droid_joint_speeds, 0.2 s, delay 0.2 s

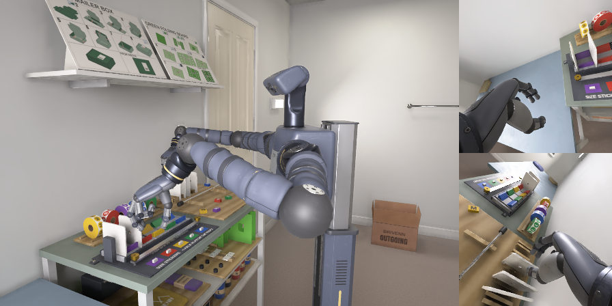R joints 83 68 -75 66 118 -80 -66, 554 -455 147, 1 1 -100, 46 89 1, 24, tips 15 27 124, 24 66 125, 6 66 125, -10 40 66, -22 40 59. L joints 69 78 -53 125 69 -79 45, 478 330 193, 0 0 -100, -100 0 0, 38, tips 15 -20 124, 24 -73 125, 6 -73 125, -10 -40 66, -22 -39 59. Torso joints 680. Base. Camera 300 1069 492, -2 -99 -16, -100 2 0

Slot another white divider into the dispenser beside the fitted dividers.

[-0.16, 0.01, 0.00, 0.02, 0.02, 0.15, -0.06, 0.87, 0.000, 0.008, 0.000, 0.000, -0.012, 0.000, 0.000, -0.012, 0.000, 0.000, 0.000, 0.000, 0.000, 0.000, 0.000, 0.00, 0.01, 0.00, 0.01, 0.00, 0.01, 0.00, 0.60, 0.000, 0.000, 0.000, 0.000, 0.000, 0.000, 0.000, 0.000, 0.000, 0.000, 0.000, 0.000, 0.000, 0.000, 0.000, 0.000, 0.000, 0.000, 0.00]
